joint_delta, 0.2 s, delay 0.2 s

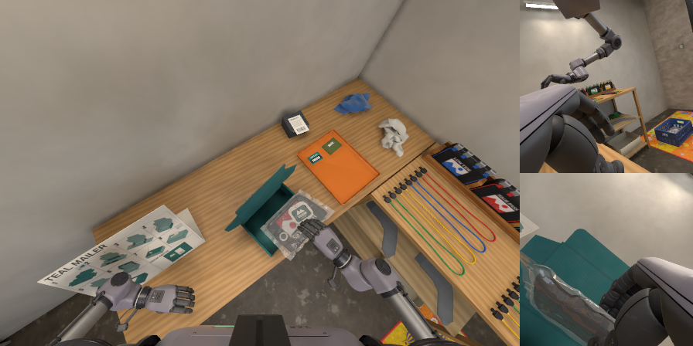R joints -48 40 128 140 -22 -119, 254 -159 999, 54 50 -68, 47 49 73, 25, tips 15 19 124, 22 59 126, 5 59 126, -12 58 121, -30 55 109. L joints -55 51 106 120 -74 -108, -19 275 910, -34 -56 -76, -17 83 -53, 30, tips 15 -24 124, 23 -70 125, 5 -69 125, -13 -69 122, -33 -71 109. Torso joints 598. Base. Head 0 69. Camera 216 1 1685, 36 0 -93, 0 -100 0

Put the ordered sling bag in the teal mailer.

R500502499507499494485t502524494i499484494m500491496r500498499l499499500 L500499501499500501501t500500500i500500500m500500500r500500500l500500500 B494523508 E499500
